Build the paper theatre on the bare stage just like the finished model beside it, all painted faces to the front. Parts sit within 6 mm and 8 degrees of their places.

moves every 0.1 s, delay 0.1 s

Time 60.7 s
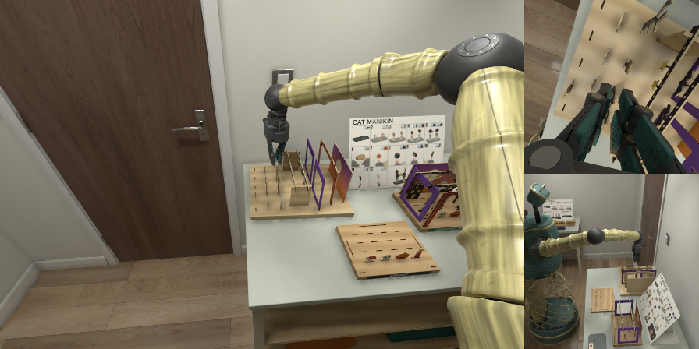C538 R511625435500600499599500513013e587528352

R478523531501509500500e466523517
R488534518e479523513
R497539506e491520509
R502534501e499516505
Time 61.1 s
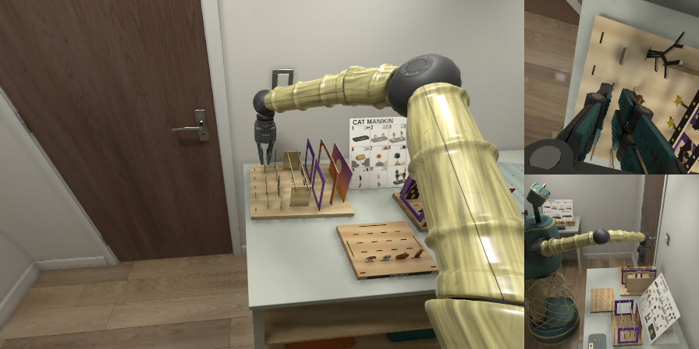C538 R504638443500600499600500505013e577538358

R502523500e501511503
R501512500
hold
hold
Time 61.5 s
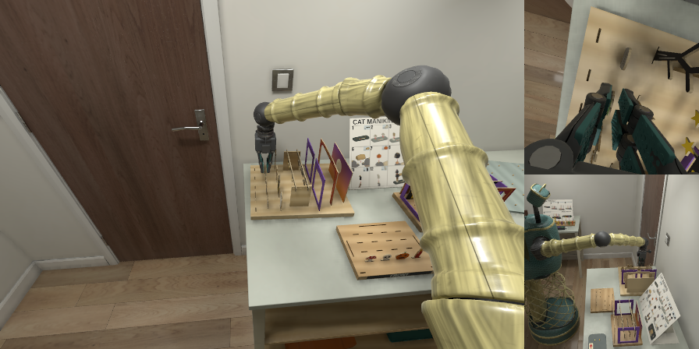C538 R505644444500600500600500505013e576541359

hold
R501505500
R502511499
R502517499
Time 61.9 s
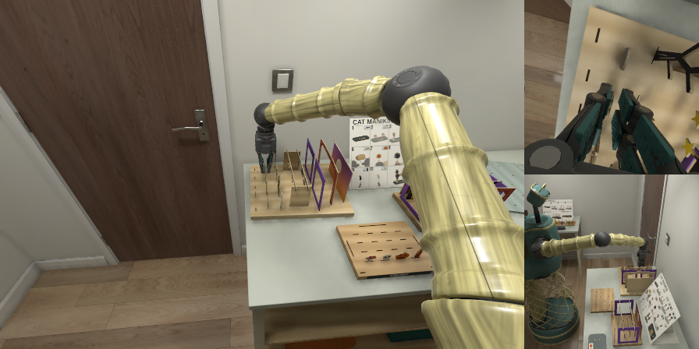C538 R505646443500600500600500505013e576541360

R501519500
R500516500
R499510500
R499504500
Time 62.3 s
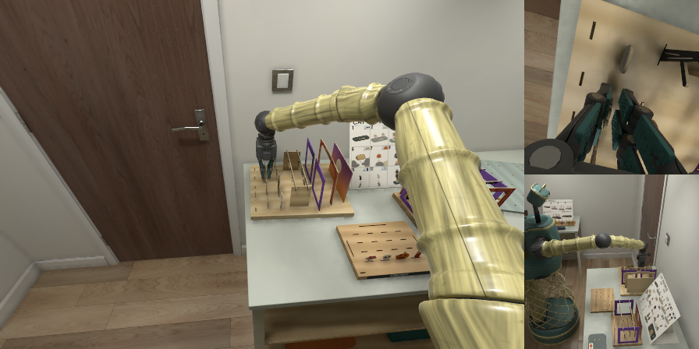C538 R506653443500600499600500505013e575545360

R500501499501501500487
hold
R500499500500500500500
hold
